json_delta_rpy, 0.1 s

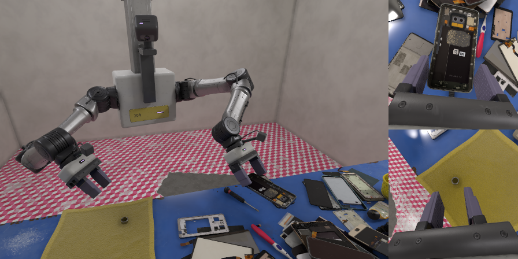R 618 -270 120, 45 55 -70, 78 -63 0, 36. L 737 182 110, 70 23 -68, 32 -95 1, 75. Base. Camera 1195 -228 538, -83 37 -41, 40 92 1

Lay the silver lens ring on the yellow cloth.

{"left": {"position": {"x": 4.1, "y": 3.7, "z": -1.5}, "rotation": {"roll": -0.1, "pitch": 0.0, "yaw": 4.0}, "grip": 0.73}}
